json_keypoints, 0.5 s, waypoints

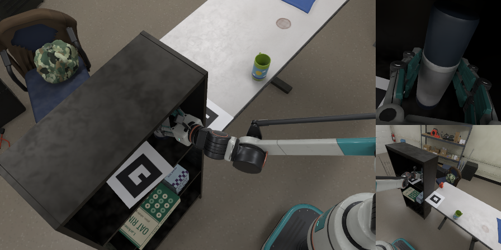R 809 209 1132, 93 -1 -37, -1 -100 0, 64. Camera 370 562 2138, 31 -34 -89, -77 -64 -2
{"arm": {"points": [697.4, 210.3, 1176.8, 809.1, 251.4, 1132.2, 808.4, 167.4, 1132.1]}}

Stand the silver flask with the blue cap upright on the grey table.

{"arm": {"points": [715.9, 210.9, 1154.3, 827.8, 268.2, 1109.8, 826.9, 152.1, 1109.6]}}
